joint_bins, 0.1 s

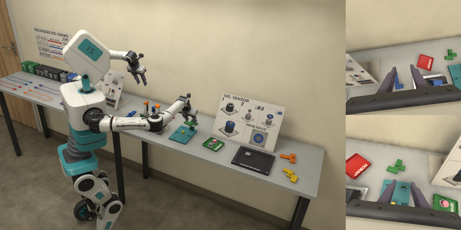R joints 90 31 -89 64 -90 57 0, 708 -163 96, 46 30 -84, 54 -84 0, 51. L joints 122 36 -95 100 -88 102 93, 508 205 270, 37 23 -90, 54 -84 0, 49. Torso joints 346. Base. Camera -265 -1614 1178, 42 75 -51, 87 -48 2

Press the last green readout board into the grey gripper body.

124 127 128 125 127 125 126 101 128 128 128 128 128 128 128 97 128 128 128 128
